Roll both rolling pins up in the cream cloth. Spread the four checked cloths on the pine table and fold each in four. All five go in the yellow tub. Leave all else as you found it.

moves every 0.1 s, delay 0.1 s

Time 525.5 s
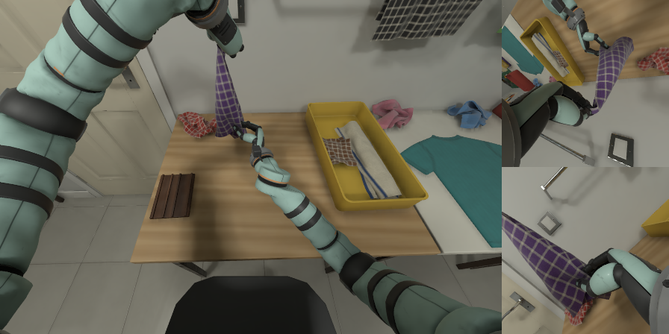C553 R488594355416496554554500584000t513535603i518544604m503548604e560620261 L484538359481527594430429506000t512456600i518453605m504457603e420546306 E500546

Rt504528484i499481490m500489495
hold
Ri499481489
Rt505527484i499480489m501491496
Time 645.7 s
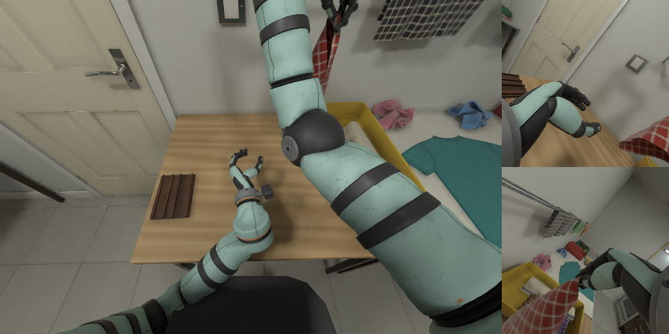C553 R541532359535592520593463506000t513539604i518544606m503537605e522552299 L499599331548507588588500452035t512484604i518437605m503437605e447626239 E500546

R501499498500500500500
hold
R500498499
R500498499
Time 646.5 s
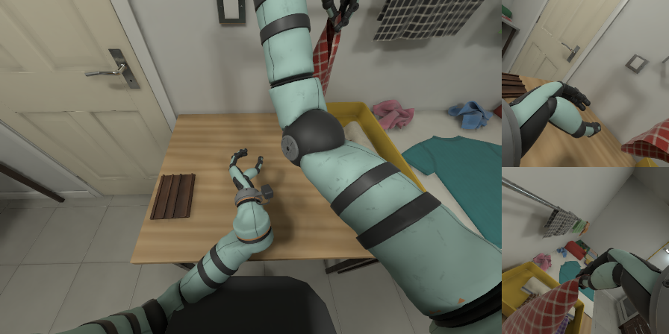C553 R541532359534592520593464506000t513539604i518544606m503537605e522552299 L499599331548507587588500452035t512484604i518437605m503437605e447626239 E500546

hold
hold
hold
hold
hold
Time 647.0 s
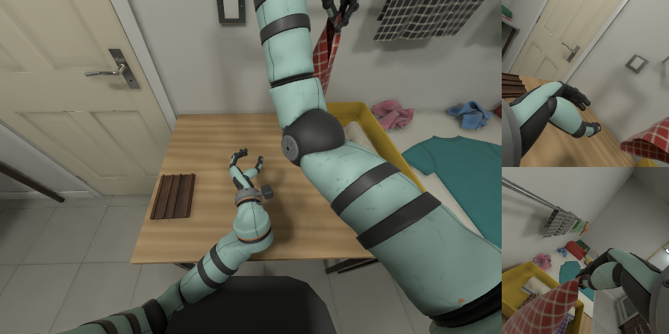C553 R541532359534592520593464506000t513539604i518544606m503537605e522552299 L499599331548507587588500452035t512484604i518437605m503437605e447626239 E500546

hold
hold
hold
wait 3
R500494498e500495499 L501494499e497495506
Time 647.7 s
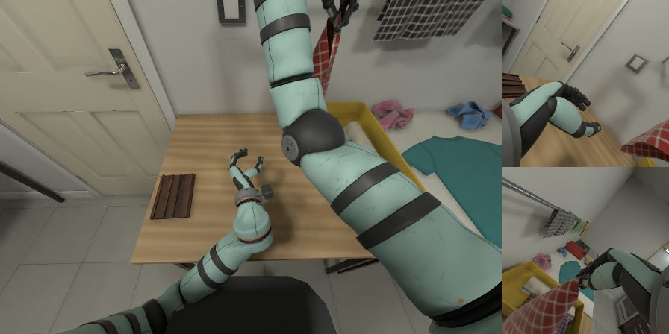C553 R541532359534592520593464506000t513539604i518544606m503537605e522552299 L499599331548507587588500452035t512484604i518437605m503437605e447626239 E500546

R500485497e501485497 L501486498e496487506
R500477496501500500500e503476495 L500478498501500499500e499479502
R501474496e504471495 L500475498e501476500
R501476498e505470496 L500476498e501476500
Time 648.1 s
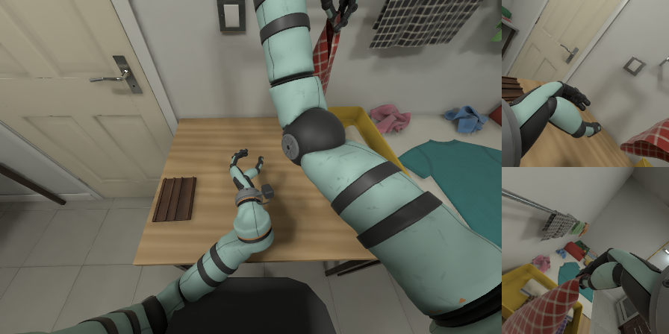C552 R541531361534592520593464506000t513539604i518544606m503537605e522551300 L500598333548506588588500452035t512484604i518437605m503437605e446626242 E500546

R500482500e505473496 L500480500e500477500
R500489502e505480496 L500488501e499479499
L500496500499500500500e499489499
R501500500
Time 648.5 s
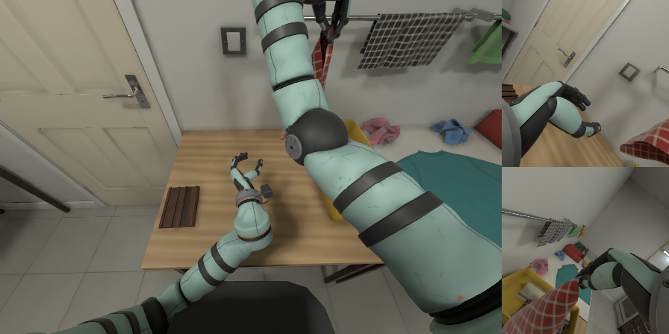C550 R541533366535592520593464506000t513539604i518544606m503537605e524550303 L499601338548506588588500452035t512484604i518437605m503437605e446627247 E500546

R501500499499500500500
hold
R500497498
hold
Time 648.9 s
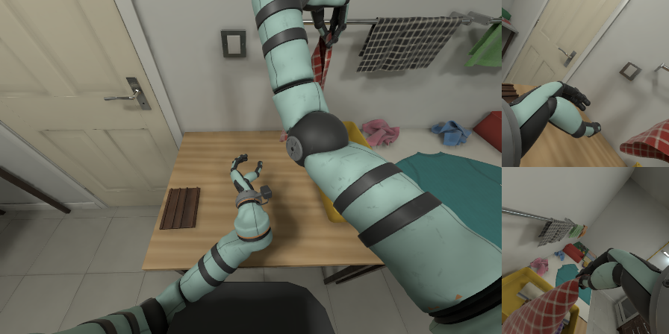C550 R541534366535592519593464507000t513539604i518544606m503537605e524551303 L499602338548507588588500452035t512484604i518437605m503437605e446627247 E500546

hold
hold
hold
L504500501501503499500
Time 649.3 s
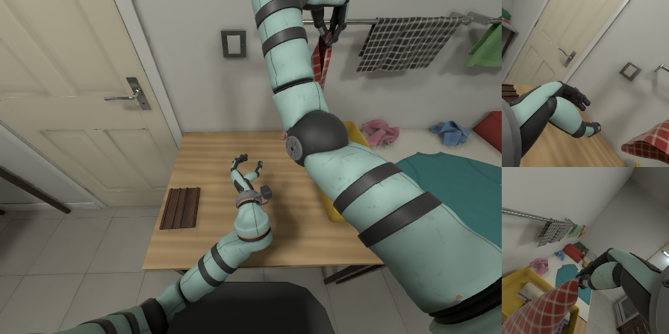C550 R541534366535592520593464507000t513539604i518544606m503537605e524551303 L499601338548507588588500452035t512484604i518437605m503437605e446627247 E500546

L507501502503506497500
L510502503505509496500e491500504
L512503504505512495500e496501498
L513503504505513494500e502502492
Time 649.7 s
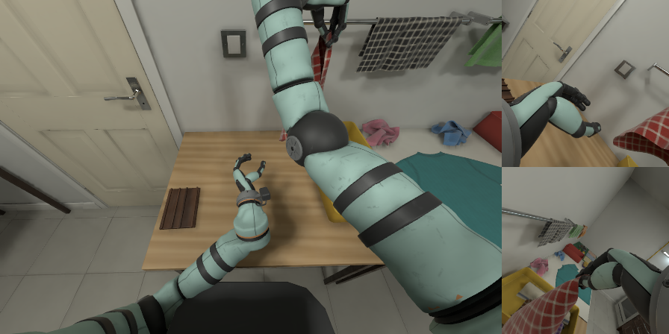C550 R541534366534592520593464507000t513539604i518544606m503537605e524551303 L503602339555501583583499445035t512484604i518437605m503437605e444627248 E500546

L514503505506512493500t500501500m500499500e508501489
L514504505506512493500e513501487
L514504504506513494500e518500485
L511503503505510496500e520499486
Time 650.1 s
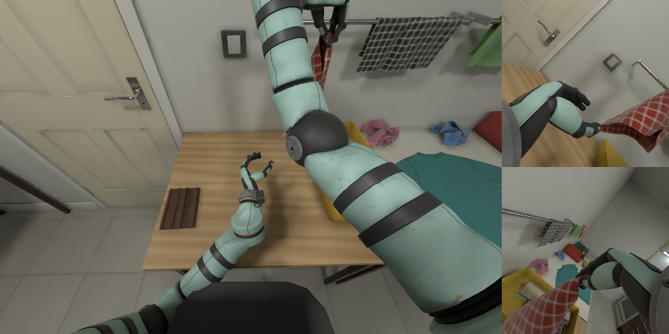C550 R541534366535592520593464506000t513539604i518544606m503537605e524551303 L509604341569488571571496430035t512485604i518437605m503436605e447627243 E500546

L506501501502505498500e513498492
L502499499500502499500e504499498
hold
hold
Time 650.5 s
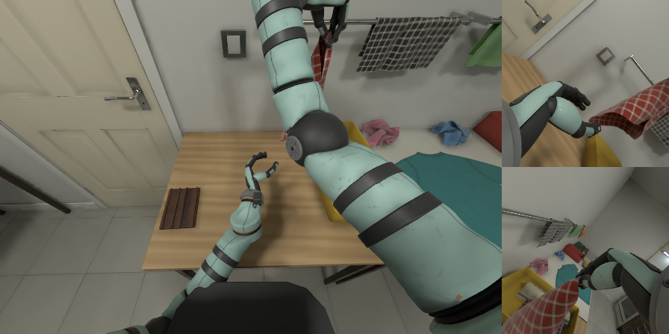C550 R541534366534592520593464506000t513539604i518544606m503537605e524551303 L513605342575483563564496423036t512485604i518437605m503436605e452627239 E500546

hold
hold
hold
hold
L501499499500501500500
